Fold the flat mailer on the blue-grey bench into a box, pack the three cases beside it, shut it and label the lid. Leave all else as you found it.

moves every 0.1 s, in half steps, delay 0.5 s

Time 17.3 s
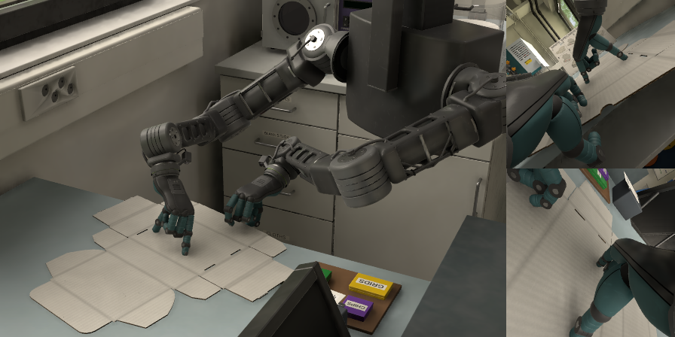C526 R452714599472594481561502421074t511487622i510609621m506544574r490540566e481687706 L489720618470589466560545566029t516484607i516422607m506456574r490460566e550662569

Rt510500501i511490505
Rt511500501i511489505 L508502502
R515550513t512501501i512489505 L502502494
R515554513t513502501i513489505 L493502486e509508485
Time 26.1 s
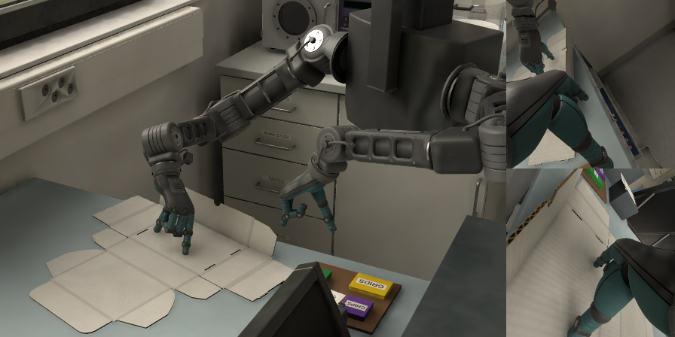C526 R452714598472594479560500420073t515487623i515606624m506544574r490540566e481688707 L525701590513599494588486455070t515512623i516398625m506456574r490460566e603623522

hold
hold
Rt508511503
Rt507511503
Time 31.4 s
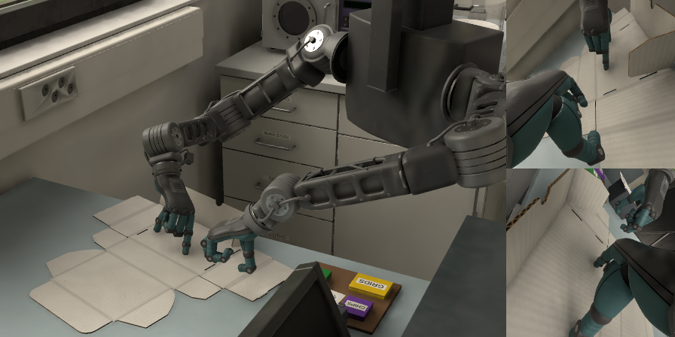C526 R452714598472594479560500420073t513487622i515605624m506544574r490540566e482688707 L482708557486599495591511459028t516483607i516423608m506457575r490460566e591631524

L508530506
hold
hold
hold
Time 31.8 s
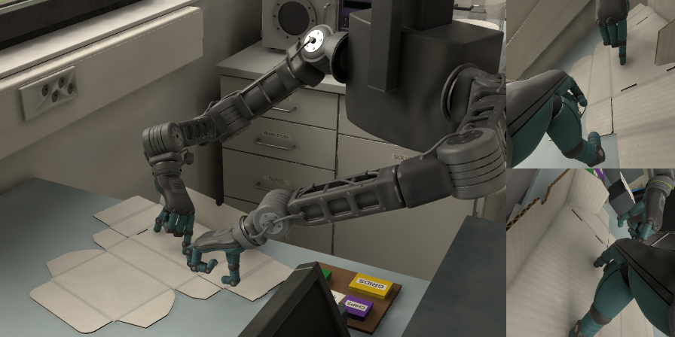C526 R452714598472594479560500420073t513487622i515606624m506544574r490540566e482688707 L474712552477597496590519460029t516484607i516422608m506457575r490460566e588637525

hold
hold
L508506504
Ri511470506
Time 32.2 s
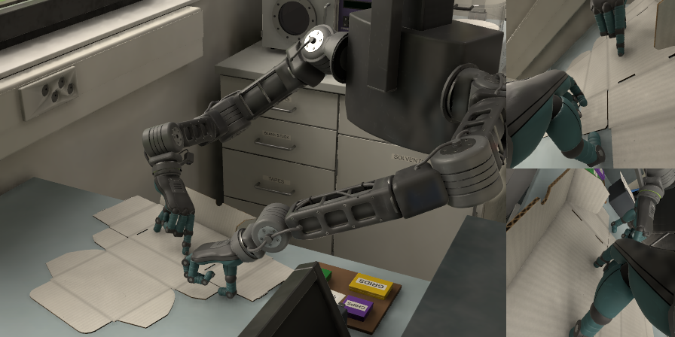C526 R452714598472594479560500420073t513487622i515605624m506544574r490540566e482688707 L474717552476597496590520461029t516484607i516422608m506457575r490460566e588639526

hold
hold
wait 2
Ri511473505
hold
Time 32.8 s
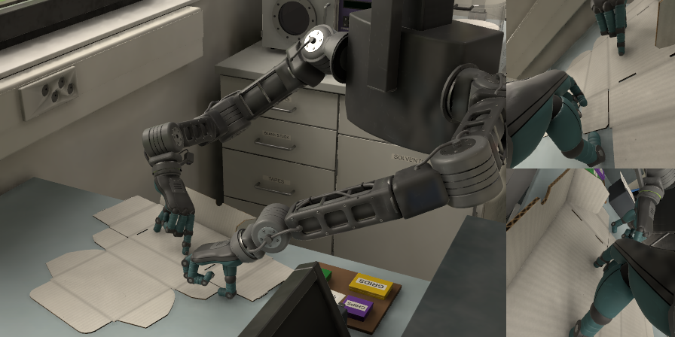C526 R452714598472594479560500420073t513486622i515604624m506544574r490540566e482688707 L473717552476597496590520461029t516484607i516422608m506457575r490460566e588639526

hold
Ri511475504
Ri511477504
Ri511478504
Ri511480504 L508510506
Ri511481504 L508514506
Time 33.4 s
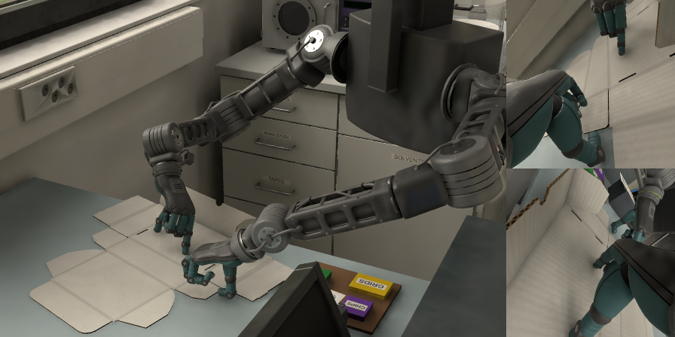C526 R452714598473594478560499420072t513486622i515602625m506544574r490540566e482688707 L474717552476597496590520461029t516484607i516422608m506457575r490460566e588639526

Ri512482504 L508516508
Ri512483504 L508516508
Ri512485504 L510504507
Ri512486503
Ri512487503
Ri513487503 L508506508
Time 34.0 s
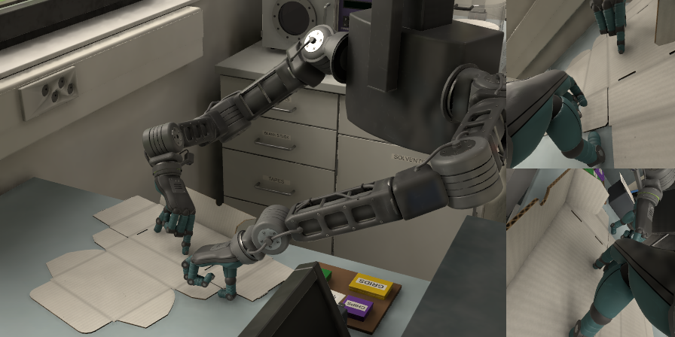C526 R452714598473594478560499420071t513486622i515602625m506544574r490540566e482688707 L473718551476597496590520461029t516484607i516422608m506457575r490460566e588640526

Ri513488503
Ri513489503
Ri513490503
Ri513490503 L507506510
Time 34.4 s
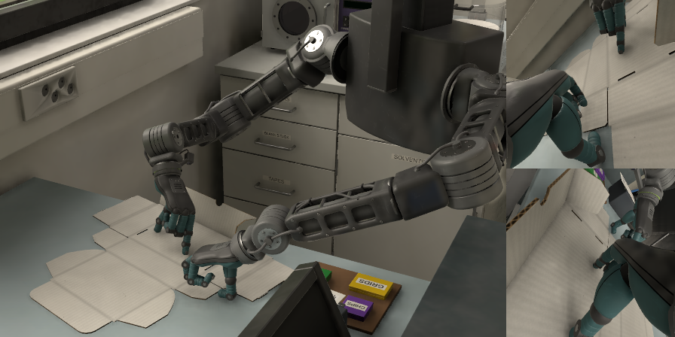C526 R452714598472594479560500420071t513488622i515603624m506544574r490540566e482688707 L473717551476597496590520461029t516484607i516422608m506457575r490460566e588640526

Ri513491503 L503506512
Ri513492502 L501506514
Ri514492502 L501506514
Ri514493502 L501506514
Ri514493502 L510504505
Ri514494502
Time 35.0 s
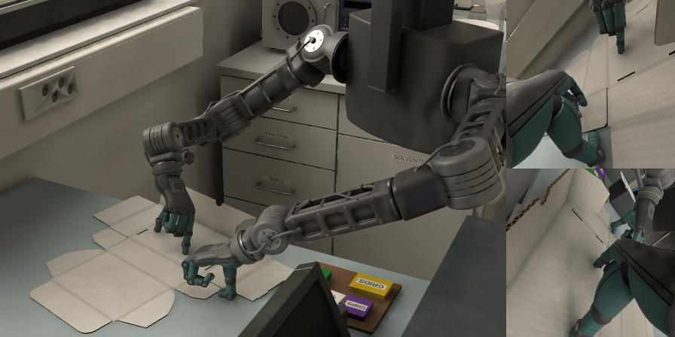C526 R452714598472594479560500420071t513488622i515604624m506544574r490540566e481687707 L473718552476597496590520461029t516484607i516422608m506457575r490460566e587640526

hold
Ri514495502 L508506506
hold
Ri514495502
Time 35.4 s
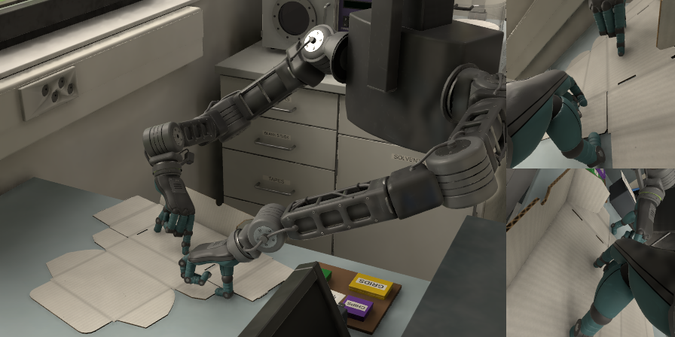C526 R452714599472594480560500420071t513489622i515605624m506544574r490540566e481687707 L472717553477597496590520461030t516485607i516422608m506457575r490460566e586640526

Ri514496502
Ri514496501
L508506508
Ri515496501 L505506510
L505502512502500506500
Ri515497501 L507496512505502514500t500499499
L509490510509504520500
L507486510511504521500t501497499
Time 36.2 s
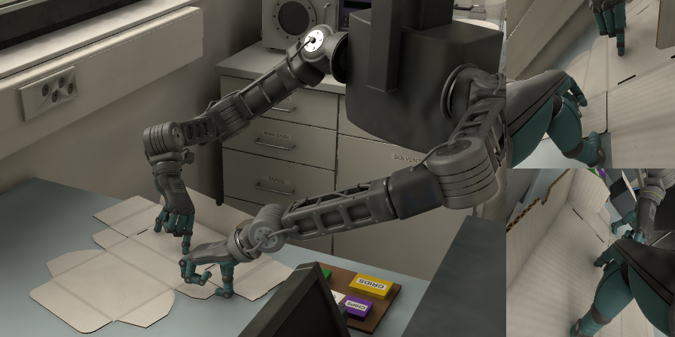C526 R452714599471594480559501419070t513490622i515607623m506544574r490540566e481687707 L472718553477597496590520461030t516484607i516422608m506457575r490460566e586640526

R517558515i515498501 L505484512509502522500
L503480514507502518500
L499478516505502512500t502497498
Ri515499501 L493478520t502496498
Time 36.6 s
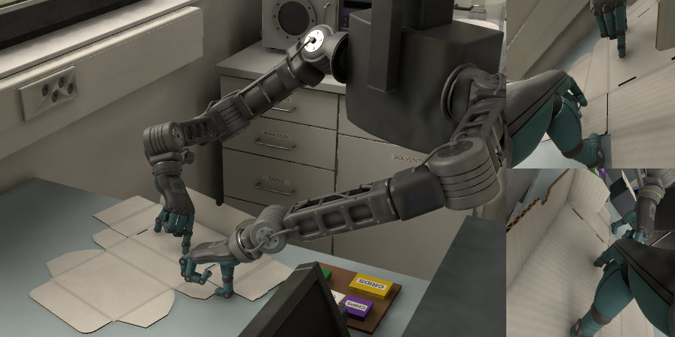C526 R452714599471594480559501419070t513490622i515607623m506544574r490540566e481687707 L472716554471596498588526460031t515485608i516422608m506457575r490460566e589642525

Ri515499500 L487478525e478474505
Rt506503501 L482480531502500502500t502496498e474476507
L476484535e477494509
Ri515500500 L472490540t502496499e473506512
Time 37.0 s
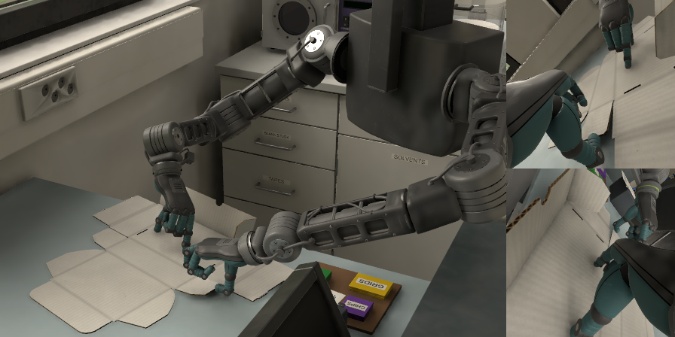C526 R452714599472594480559501419070t513490622i515606623m506544574r490540566e481687707 L472712554458591504583540461031t515485608i516422608m506457575r490460566e594646523

L468500542e463508516
Ri515501500 L468510540500500498500t502501500
L472520538500500496500t502504502
R517558517 L474526536500498496500t501507502
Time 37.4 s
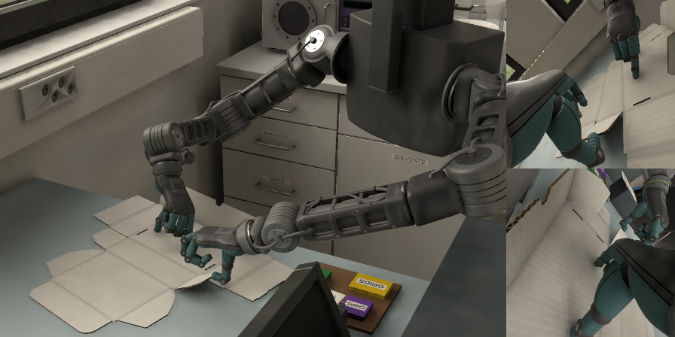C526 R452714599472594480559501420071t513489622i515606623m506544574r490540566e481687707 L470705556457590504583541461029t515484607i516422608m506457575r490460566e592641524

L478526533500498496500t501508502
L478514529498500498500t500504501
L482520527498500496500
L485526525498498496500t499502500
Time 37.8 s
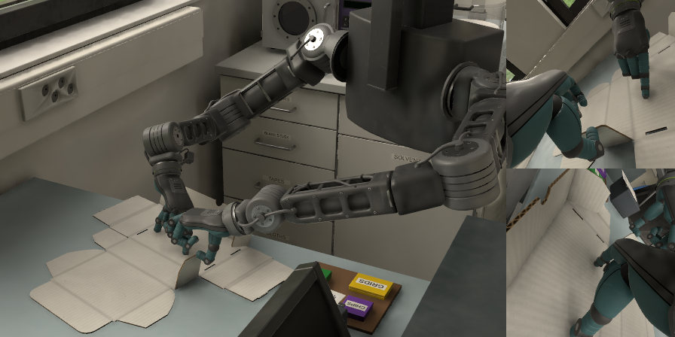C526 R452714599471594481559502419070t513491622i516608623m506544574r490540566e481687707 L462700563458591504582540460021t517476604i516422608m506457575r490460566e584640527

Ri514499501 L489530521498498494500t499501500
L491532519498498492500
Ri514498501 L495532516497498490500t499500499
Ri514498501 L499532512495500488500t499499499
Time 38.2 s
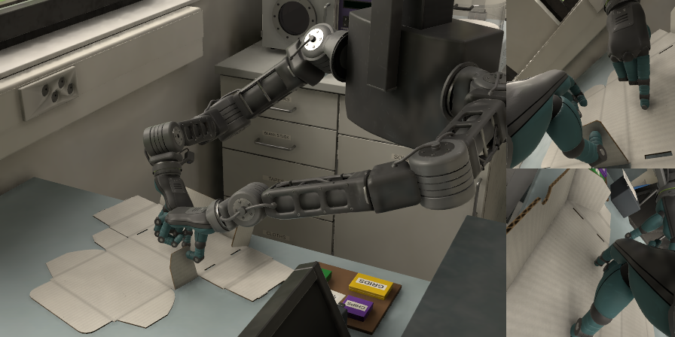C526 R452714599471594481559502419070t513491623i515609622m506544574r490540566e481687707 L455705569461592503584537460030t518485607i516422608m506457575r490460566e577643532

L502516508495500490500
Ri514498501 L510486501t499499499
L518454497e509464487
L522432493
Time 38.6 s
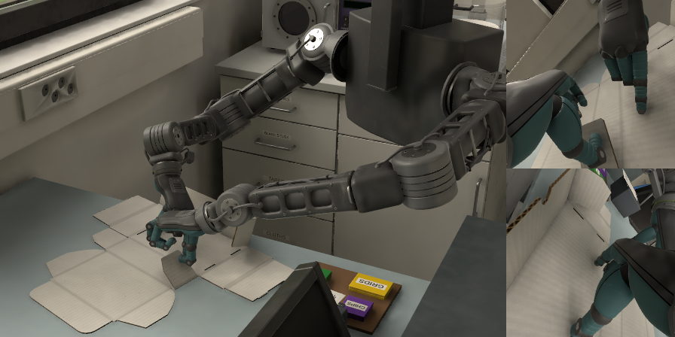C526 R452714599471594481559502419070t513491623i515609622m506544574r490540566e481687707 L451710573465594501586532461031t517486607i516422608m506457575r490460566e571645537

Ri514498501 L529428486496506494500
L541438480489516489500t501500500
Ri514497501 L551454473483526483500
L554472471479532479500
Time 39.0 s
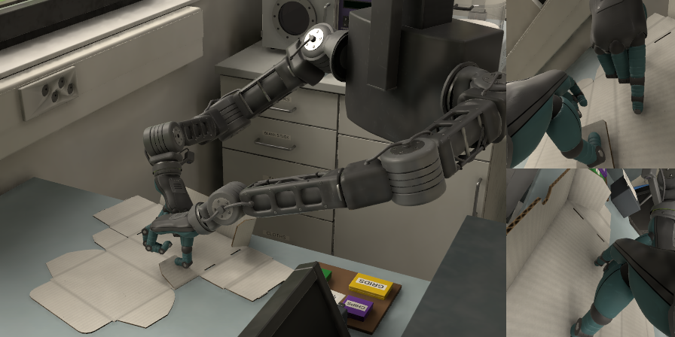C526 R452714599471594481559502419070t513491623i515609622m506544574r490540566e481687707 L451709573470595498588527460029t516484607i516422608m506457575r490460566e570642537

L551484475481532479500
L543492479483526483500
L531496490489516489500
L518500497496506494500
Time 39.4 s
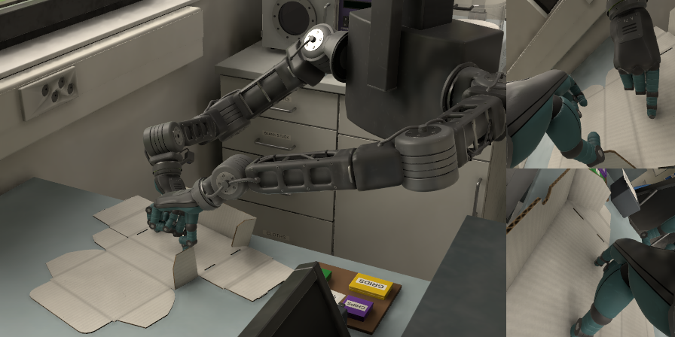C526 R452714599471594481559502419070t513491623i515608623m506544574r490540566e481687707 L456694568474596495585520452029t516484607i516422608m506457575r490460566e575635533

hold
hold
hold
hold
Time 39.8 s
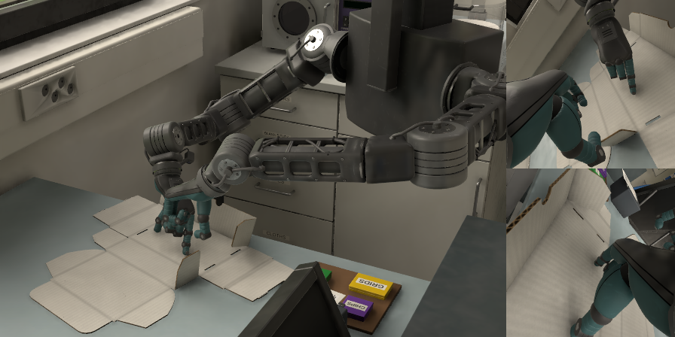C526 R452714599471594481559502419070t513491622i515608623m506544574r490540566e481687707 L465690562485598485574501433029t516484607i516422608m506457575r490460566e577633532

hold
L508506504
hold
L508506504
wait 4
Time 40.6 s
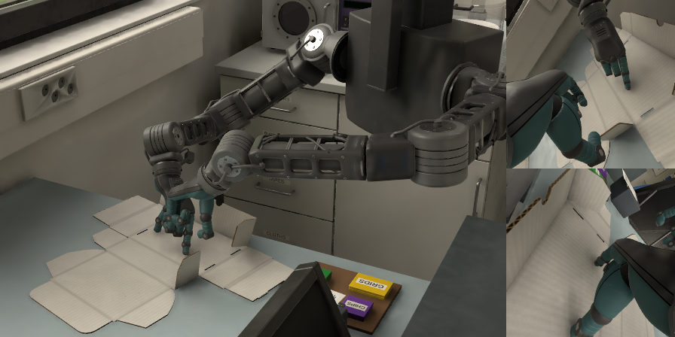C526 R452714599471594481559502419070t513491622i515608623m506544574r490540566e481687707 L465690561486598485574501433029t516484607i516422608m506457575r490460566e577633532

hold
Ri513497501
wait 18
Ri513497501
hold
Ri513497501
Ri513497501
Ri513497501 Lt501503505i500496507m500500506r500501502
Lt502510513i501486515m499492527r500503517
Lt499520516i502477515m498466545r498483545
Lt497523510i504479508m498444541r497450552
Lt498517503i502489501m499452521r498435534
Li503496500r500457511
Lt500503500m500486500r500480499
Lm500492500r500490498
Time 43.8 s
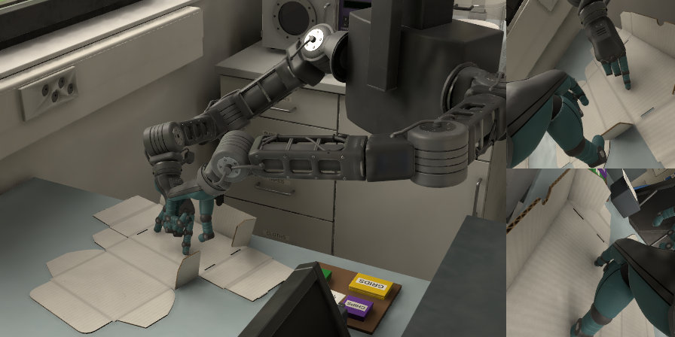C526 R452714599471594481559502419070t513491622i515608623m506544574r490540566e481687707 L465690561486598485574501433052t518495620i517406623m505448604r490462588e577633532

Lt500501500
Lt500492501i500507501m500505499r500504499
L508508504t500484502i500516502m500512500r500512500
L508514504t500486501i500515501m500512500r500512500
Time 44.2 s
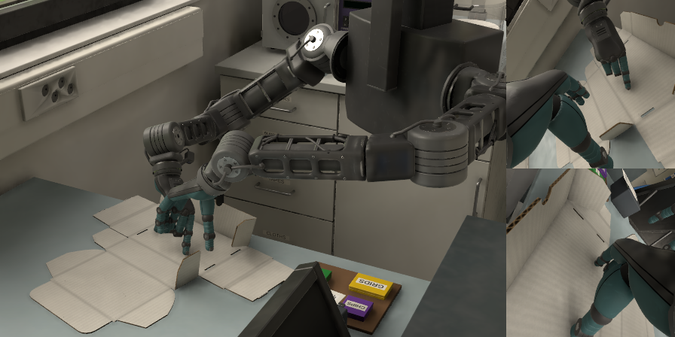C526 R452714599471594481559502419070t513491622i515608623m506544574r490540566e481687707 L465690561486598485574501433096t515511623i520394624m504399625r488400623e577633532

L510518505i500512500m500513500r500513500
Ri514496502 L510522505t500497500i500509500m500512500r500512500
L508522504i500504500m500505500r500505500
L508524504t500498498i500503500m500505500r500504500e496502502
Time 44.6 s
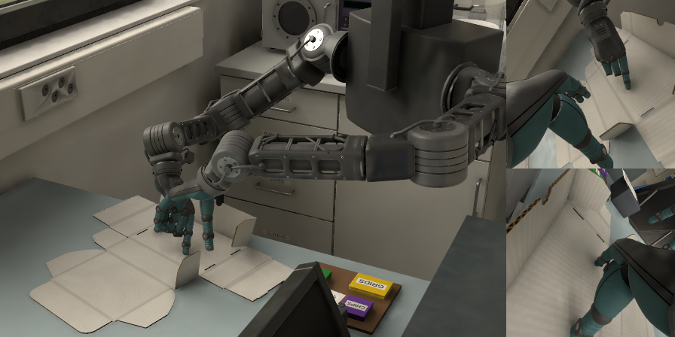C526 R452714599471594481559502419070t513491622i515608623m506544574r490540566e481687707 L465690561486598485574501433089t515506624i521402625m504400625r488401621e577633532

L510522503t500499500i500500499m500501500
L510522503t500496500i500505500m500504500r500502500
L510524503i500501500m500501500
L508524506
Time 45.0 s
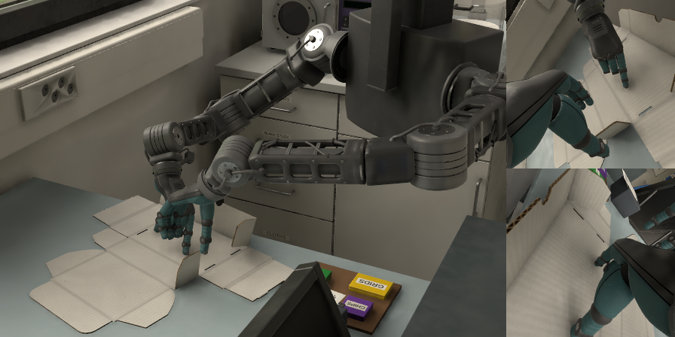C526 R452714599471594481559502419070t513491622i515608623m506544574r490540566e481687707 L465694561486598485574500433066t515496625i521416626m504415625r488415621e576635532

L508522506t500497500
L508522504t500492500i500504500m500502500
L510522503t500498500i500499500m500499500
L510522503m500499500
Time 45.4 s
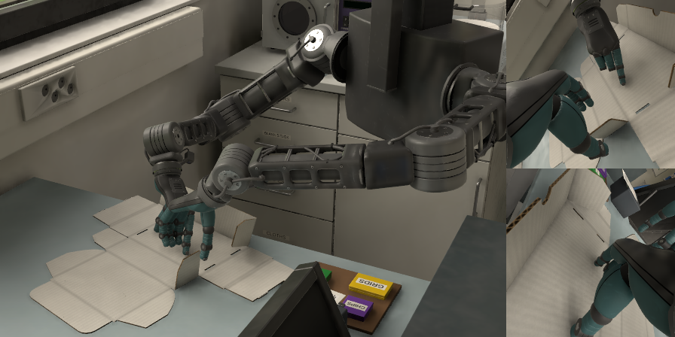C526 R452714599471594481559502419070t513491622i515608623m506544574r490540566e481687707 L465698561486598485574500433060t515493625i521419625m504417625r488417621e576636532

L510520503m500499500
L508516504
L508510504
hold
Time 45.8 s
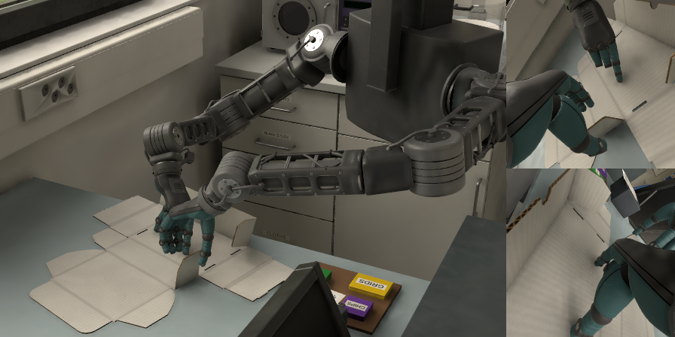C526 R452714599471594481559502419070t513491622i515608623m506544574r490540566e481687707 L465702561486598485574501433055t515488625i521419625m504417625r488417621e576638532

Ri513496502 L510506503t500496500i500505500m500505500r500505500
Lt500489500i500512500m500512500r500512500
Lt500489500i500512500m500512500r500512500
Lt500489500i500510500m500510500r500510500
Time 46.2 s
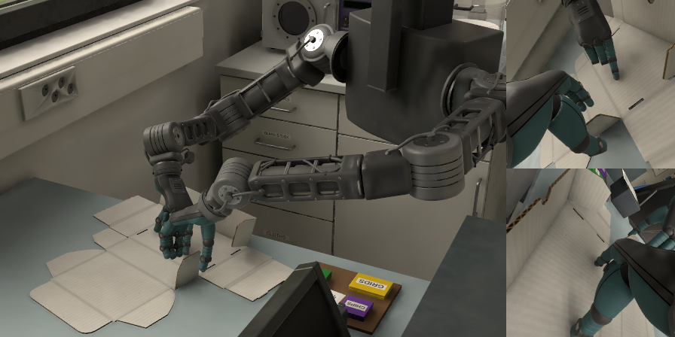C526 R452714599471594481559502419070t513491622i515608623m506544574r490540566e481687707 L465704561486598485574501433057t515489625i521417625m504417625r488417621e576639532

Lt500496500
Lt500496500i500503500m500503500
Lt500495499i500503500m500502500
Lt500498500i500501500m500501500
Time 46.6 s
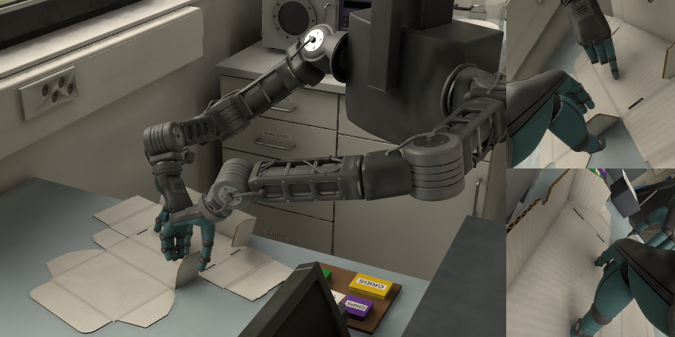C526 R452714599471594481559502419070t513491622i515608623m506544574r490540566e481687707 L465704561486598485574501433039t515481625i521427625m504427625r488427622e576639532

Lt500495500i500505500m500505500r500505500
Lt500496500i500505500m500505500
Lt500495500i500505500m500505500r500505500
Lt500495500i500505500m500505500r500505500
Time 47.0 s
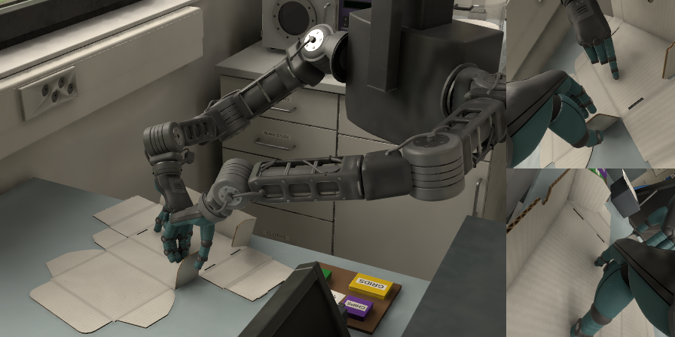C526 R452714599471594481559502419070t513491622i515608623m506544574r490540566e481687707 L465704561486598485574501433027t515474625i521433625m504433625r488432621e576639532

Lt500495500i500505500m500505500r500505500
Lt500495500i500506500m500505500r500505500
Lt500495500i500506500m500505500r500505500
Lt500495500i500506500m500505500r500505500
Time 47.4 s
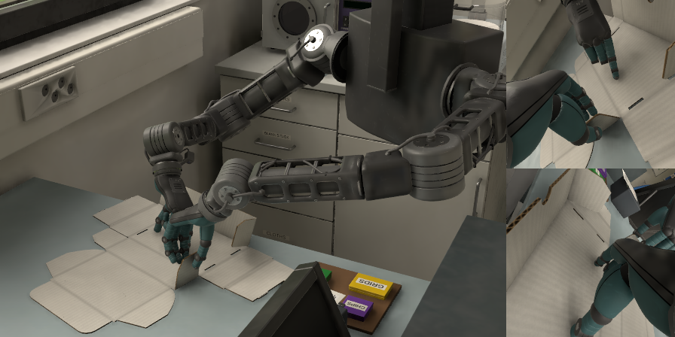C526 R452714599471594481559502419070t513491622i515608623m506544574r490540566e481687707 L465704561486598485574501433016t515469625i521438625m504438625r488437622e576639532

Lt500494500i500505500m500506500r500505500
Lt500496498i500503498m500501499r500507500
Lt501486494i499508496m500502497r500506500
Lt502477490i499512494m500505497
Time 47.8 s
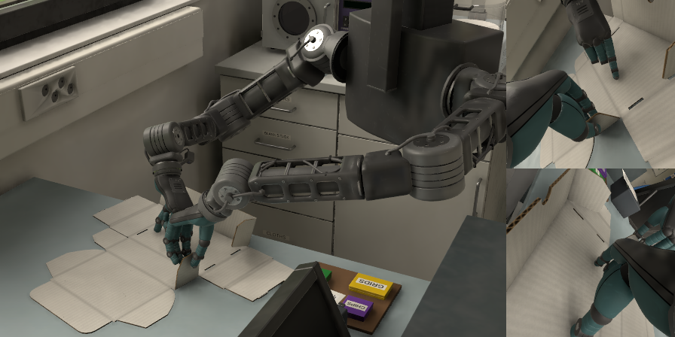C526 R452714599471594481559502419070t513491622i515608623m506544574r490540566e481687707 L465704561486598485574501433004t515464625i521445626m504444626r488443622e576639532

Lt503474488i499514494m500506497r501505498
Lm501505498r501506497
hold
hold
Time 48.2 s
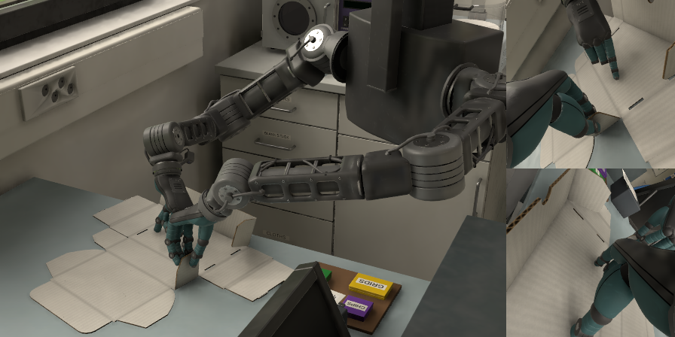C526 R452714599471594481559502419070t513491622i515608623m506544574r490540566e481687707 L465704561486598485574500433000t515462625i521448625m504447625r487449622e576639532

L510502505
hold
hold
hold
L512502507
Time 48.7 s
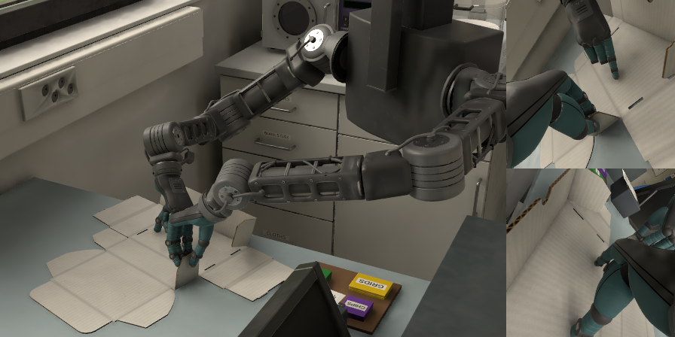C526 R452714599471594481559502419070t513491622i515608623m506544574r490540566e481687707 L465704561485598485574501433000t516461624i521448625m505448624r487449622e576640532

L515500511
L517498513
L519496517
L523494521
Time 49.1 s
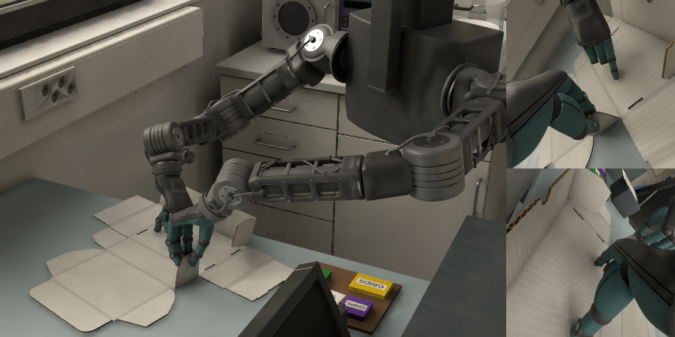C526 R452714599471594481559502419070t513491622i515608623m506544574r490540566e481687707 L465704561485598485574501433000t516461624i521448625m505448624r487449622e576639532

L525494525e508482494
L528496528502498498500m500503499e508478496
L530496532502496498500
Ri510495502 L532500534502494498500
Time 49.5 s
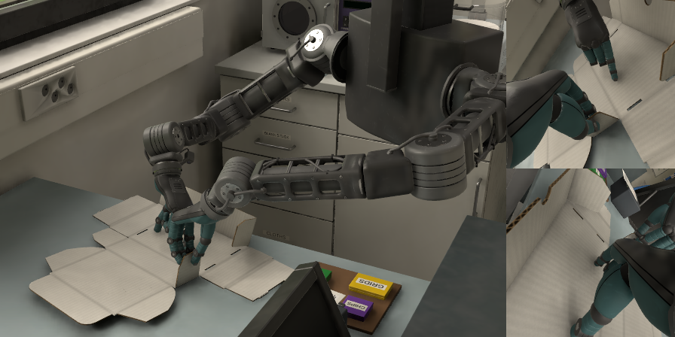C526 R452714599472594481560502420070t513491622i516608623m506544574r490540566e481687707 L467703563485598484574500433000t515461624i521448625m505448624r487450622e577639532

L532506536r502506497
L532512536502496498500
R513556513i508495502 L532518536502494498500
L534524536502494496500t508474489
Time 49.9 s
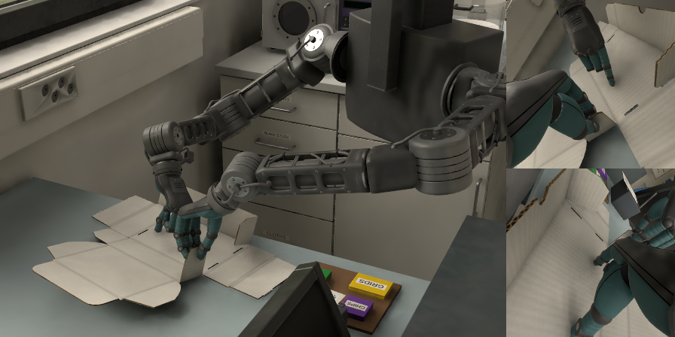C526 R452714599472594480560501420070t513491623i518609623m506544574r490540566e481687707 L470702566485598484575500434000t514461624i521449625m505448625r487450622e579635531

L532530532502494496500
Ri507495502 L528532528
L525534525502496496500
Ri506495502 L523534519504494496500e496502502
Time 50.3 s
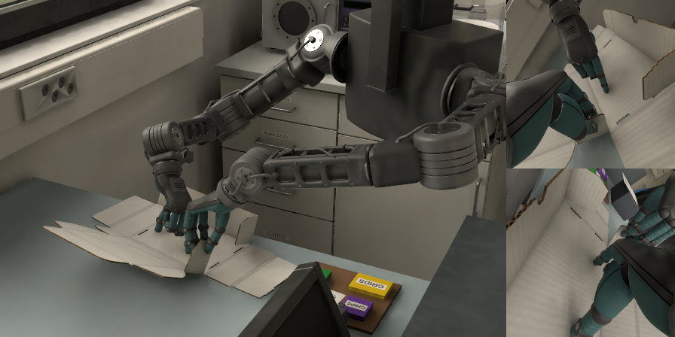C526 R452714599473594480561501421070t513491623i518608623m506544574r490540566e481687707 L474702572485597483577501436000t512461624i521449625m505448625r488449622e580633530

L521532515502494496500t509475489
R511556511i506495502 L519526509
Ri506495502
Ri505495502
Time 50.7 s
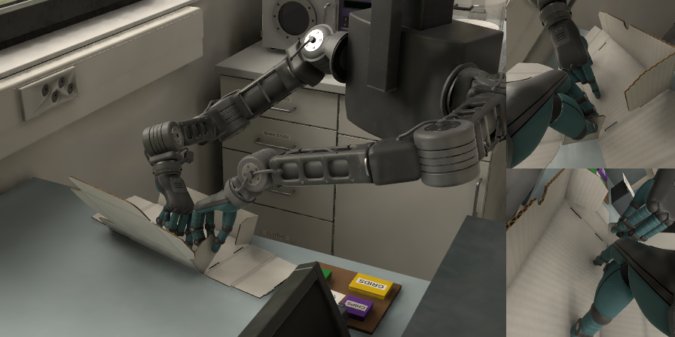C526 R452714599473594480561501421070t513491622i518608623m506544574r490540566e481687707 L477705576486597483579501439000t513461624i521449625m505448625r488449622e580632530

hold
hold
L512518503502498498500t508478491i499511495m500502499
Ri505495502 L512522501t508481493i499510496r501506497
